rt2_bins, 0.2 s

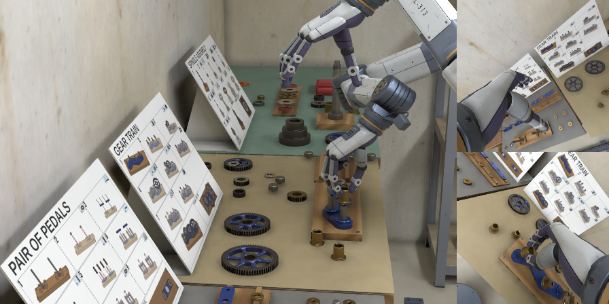R 390 59 109, 0 0 -100, 96 29 0, 13, tips 15 33 123, 24 61 125, 6 61 125, -10 42 56, -22 42 51. L 440 337 418, 0 0 -100, -100 0 0, 96, tips 15 12 123, 21 -106 124, 4 -106 125, -13 -107 122, -28 -104 102. Base. Camera 415 1590 727, 14 -93 -33, -99 -14 -2

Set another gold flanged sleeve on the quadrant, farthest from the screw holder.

0 128 128 116 128 128 128 254 128 128 128 128 128 128 128 128 128 128 128 128 128 128 128 128 128 128 128 128 128 0 128 128 128 128 128 128 128 128 128 128 128 128 128 128 128 128 128 128
